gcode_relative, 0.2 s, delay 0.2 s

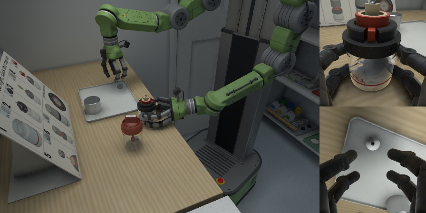R 471 -304 74, 0 0 -100, -5 100 0, 42, tips 18 -29 147, 18 29 146, -18 29 146, -18 -29 146. L 511 -37 30, 75 -64 -14, -65 -76 0, 57, tips 18 35 145, 18 -39 147, -18 -39 147, -18 35 145. Base. Camera 962 533 571, -55 -61 -58, -74 68 -1

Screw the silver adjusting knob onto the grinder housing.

T1 G91 G1 X-0.4 Y0.1 Z-21.4
T2 G91 G1 X0.0 Y0.0 Z0.0 A0.0 B0.0 C0.0 S42.5
